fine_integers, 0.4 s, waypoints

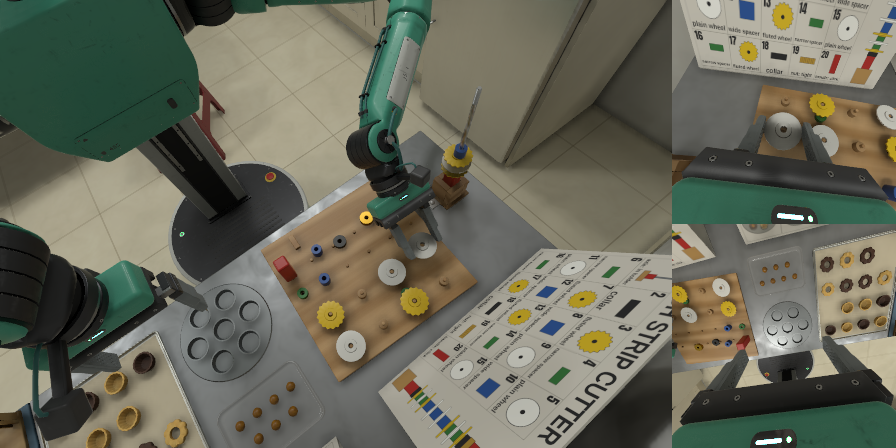R 603 -92 1047, 0 0 -100, 0 -100 0, 110. L 657 310 823, 75 -3 -67, -4 -100 0, 52. Camera 816 95 1457, -42 15 -90, 57 81 -13
60312,-9204,104687,31394,-6,-33,11000,65697,31032,82310,28536,-560,12795,5246

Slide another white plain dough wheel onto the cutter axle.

60326,-9230,104675,31395,-9,-44,11000,64240,34157,96591,28550,-556,12790,4270
